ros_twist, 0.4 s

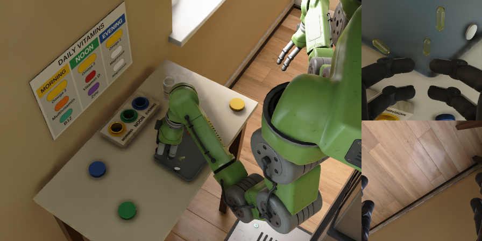R 269 -550 -7, 0 0 -100, 57 82 0, 126, tips 18 -74 147, 18 74 147, -18 74 147, -18 -74 147. L 458 88 34, 22 12 -97, -51 86 -1, 15, tips 18 15 130, 18 -15 130, -18 -15 130, -18 15 130. Base. Camera 17 667 1144, 33 -50 -80, -84 -54 0

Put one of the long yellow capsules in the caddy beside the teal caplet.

right_twist: {linear: {x: 0.001, y: 0.000, z: 0.000}, angular: {x: 0.00, y: 0.00, z: 0.00}}
right_gripper: {position: 0.126}
right_thumb: {thumb_x: 0.000, thumb_y: 0.000, thumb_z: 0.000}
right_index: {index_x: 0.000, index_y: 0.000, index_z: 0.000}
right_middle: {middle_x: 0.000, middle_y: 0.000, middle_z: 0.000}
right_ring: {ring_x: 0.000, ring_y: 0.000, ring_z: 0.000}
left_twist: {linear: {x: -0.016, y: 0.005, z: -0.019}, angular: {x: -0.02, y: 0.01, z: 0.03}}
left_gripper: {position: 0.015}
left_thumb: {thumb_x: 0.000, thumb_y: 0.000, thumb_z: 0.000}
left_index: {index_x: 0.000, index_y: 0.000, index_z: 0.000}
left_middle: {middle_x: 0.000, middle_y: 0.000, middle_z: 0.000}
left_ring: {ring_x: 0.000, ring_y: 0.000, ring_z: 0.000}
cmd_vel: {linear: {x: 0.000, y: 0.000}, angular: {z: 0.000}}
